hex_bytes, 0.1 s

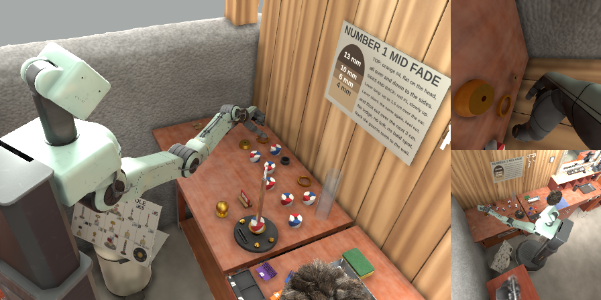R 222 1009 1375, 77 64 0, -2 1 100, 46, tips 20 11 149, 19 101 150, 8 52 89, -14 48 79. Base. Camera 1836, 3 64 77, 100 -5 0

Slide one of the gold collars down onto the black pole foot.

82F80182880080080099D800800800800800800800800800800800800800800800
